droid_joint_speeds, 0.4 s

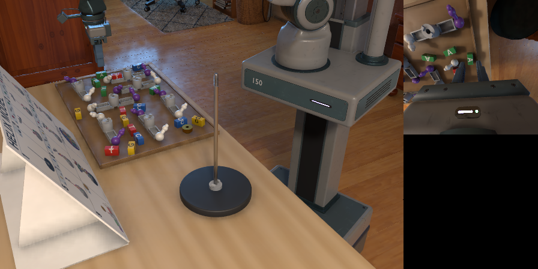R joints 34 56 -41 80 40 59 -56, 382 -513 65, 0 0 -100, -45 -89 0, 26. Torso joints 490. Camera 1116 574 598, -63 -57 -54, -67 75 -1

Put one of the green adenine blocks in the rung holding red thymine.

[0.00, 0.02, 0.01, -0.01, 0.01, -0.01, 0.00, 0.77, 0.000]
